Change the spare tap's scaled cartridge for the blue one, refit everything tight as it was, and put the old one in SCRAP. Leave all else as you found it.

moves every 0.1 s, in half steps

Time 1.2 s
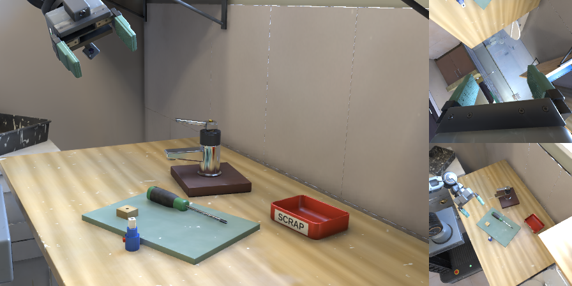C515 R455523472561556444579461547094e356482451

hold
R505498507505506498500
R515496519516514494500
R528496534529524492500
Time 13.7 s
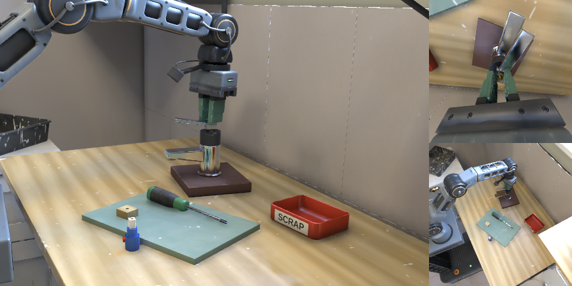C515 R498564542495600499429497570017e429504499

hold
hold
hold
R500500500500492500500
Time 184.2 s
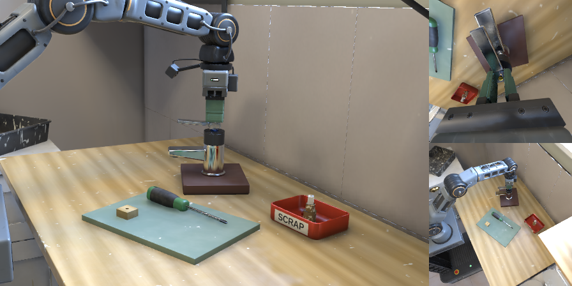C515 R501564543500600500506500600016e429504499

R500500500500436500500
hold
hold
hold
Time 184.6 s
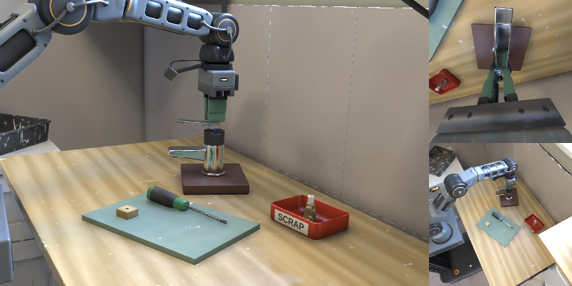C515 R501564543499600500468500595009e429504499

hold
R500500500500508500500
R500500500499546502500
R500500500499586502500
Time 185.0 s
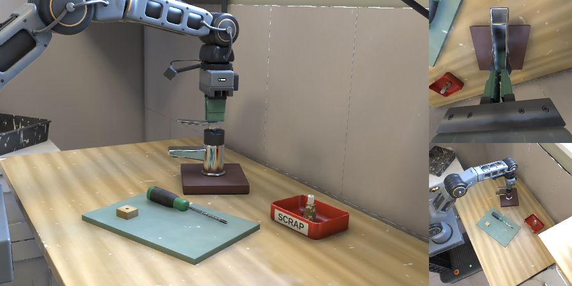C515 R501564543499600500483500598007e429504499

R500500500500606500500
R500500500497608501500
R500500500497608501500
R500500500497608501500
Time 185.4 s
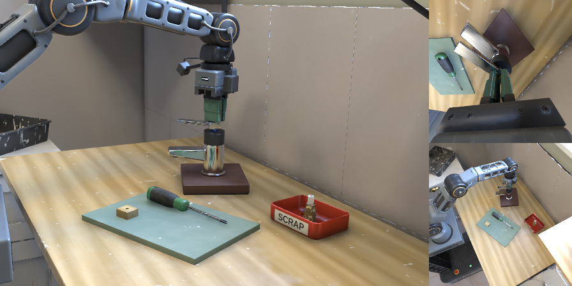C515 R501564543499600500560501580007e429504499

R500500500497608501500
R500500500497610501500
R500500500497610501500
R500500500497608501500
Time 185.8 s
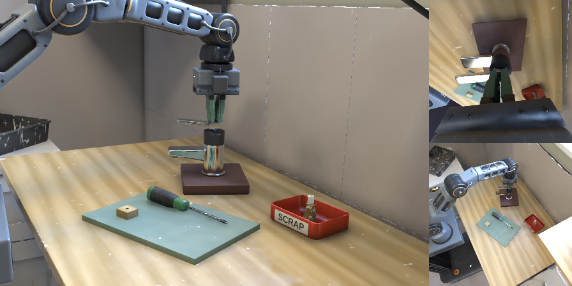C515 R501564543499600500598501519007e429504499

R500500500497608501500
R500500500499608502500
R500500500499608502500
R500500500497610501500
